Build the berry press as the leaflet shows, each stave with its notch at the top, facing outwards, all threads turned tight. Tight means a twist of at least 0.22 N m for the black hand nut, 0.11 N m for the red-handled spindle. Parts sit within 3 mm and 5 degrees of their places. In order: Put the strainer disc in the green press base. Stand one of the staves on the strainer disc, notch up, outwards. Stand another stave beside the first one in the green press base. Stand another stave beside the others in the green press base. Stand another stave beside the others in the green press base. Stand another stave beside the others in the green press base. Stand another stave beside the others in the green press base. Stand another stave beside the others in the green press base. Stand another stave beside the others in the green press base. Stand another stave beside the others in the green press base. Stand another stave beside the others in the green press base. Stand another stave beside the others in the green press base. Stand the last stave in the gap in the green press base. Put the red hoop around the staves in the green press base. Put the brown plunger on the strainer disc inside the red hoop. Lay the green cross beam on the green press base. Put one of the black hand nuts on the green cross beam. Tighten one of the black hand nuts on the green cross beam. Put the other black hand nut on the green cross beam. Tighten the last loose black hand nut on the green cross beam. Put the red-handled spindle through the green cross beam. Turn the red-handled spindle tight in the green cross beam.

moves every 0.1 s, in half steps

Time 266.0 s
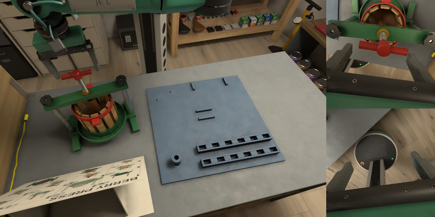C555 R404590416500600500405500531110e318545450 L433596352500600500404500473103e526546367

L563498553
L577498533
L578498512
L566498487e558496512
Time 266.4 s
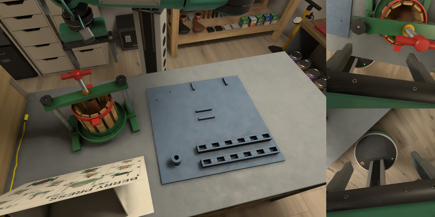C555 R404590417500600500405500531110e318545450 L448596359500600500404500473103e541548369

L553500466501498499500e541496510
L529500450501496499500
L502500443499492499500
L476500448499490499500
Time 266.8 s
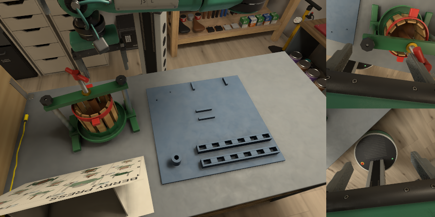C555 R404590417500600500405500531110e318546450 L454596349500600500405500470103e546547370

L453500465500488500500
L439500491500488500500
L436500516497488500500
L447498543497490500500
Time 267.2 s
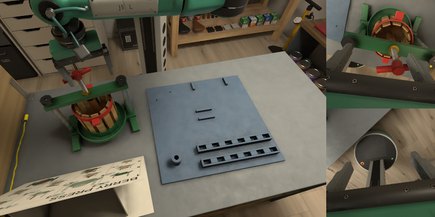C555 R404590416500600500405500531110e318545450 L443597346501600500408501462103e534548367

L467498563499490501500e475496497
L495498571500490500500e504492501
L525498566500488500500
L547500549501488501500
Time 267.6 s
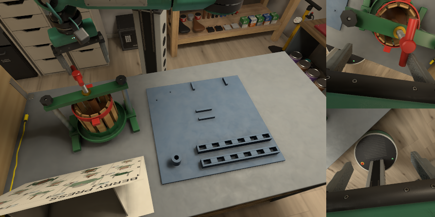C555 R404590417500600500405500531110e318546450 L440597359501600500411500454104e534546368

L560500525501490501500
L561500495500490500500
L552500473501490499500
L526500453501488499500
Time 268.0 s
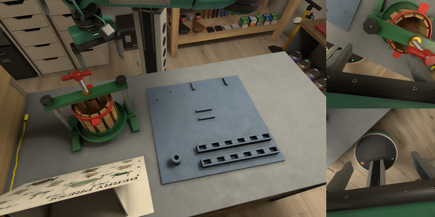C555 R404590417500600500405500531110e318546450 L452597359500600500415500447103e545547370

L502500443500488500500
L473500448500488500500
L452500464500490500500e439494488
L436500491499490499500
